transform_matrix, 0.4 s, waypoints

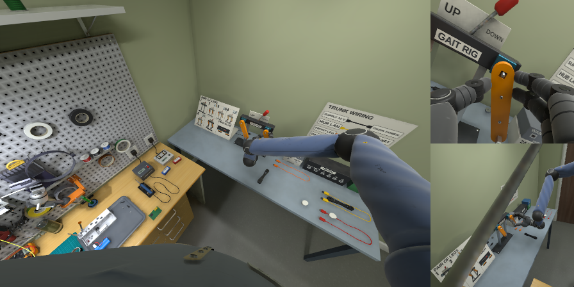R 939 -77 258, 96 -28 -1, -24 -87 44, 32, tips 0 -28 176, 15 27 177, -15 26 178. Base. Camera 135 22 958, 65 22 -73, 32 -95 0
matrix: 0.128 -0.244 0.961 0.939 0.417 -0.866 -0.275 -0.077 0.900 0.436 -0.009 0.258; gripper: 0.032; thumb: 0.000 -0.028 0.176; index: 0.015 0.027 0.177; middle: -0.015 0.026 0.178
base: 0.000 0.000 0.000

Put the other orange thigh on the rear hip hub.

matrix: 0.128 -0.243 0.961 0.946 0.417 -0.866 -0.275 -0.079 0.900 0.436 -0.009 0.259; gripper: 0.017; thumb: 0.000 0.001 0.164; index: 0.015 0.003 0.168; middle: -0.015 0.002 0.169
